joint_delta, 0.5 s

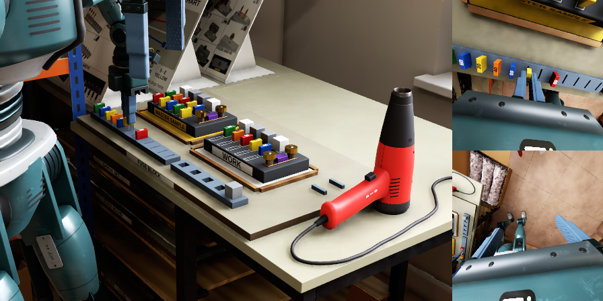R joints -20 134 32 103 -49 86 -148, 405 -299 1249, 0 0 -100, 0 -100 0, 110. L joints 68 127 -134 123 60 -33 58, 35 482 843, -1 -1 -100, 78 -63 0, 8. Torso joints 483. Base. Camera 700 -1094 1491, -24 89 -40, 96 26 1

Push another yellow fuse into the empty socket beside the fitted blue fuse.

R500501500499500500500500 L461496699614576348561492 B500500500
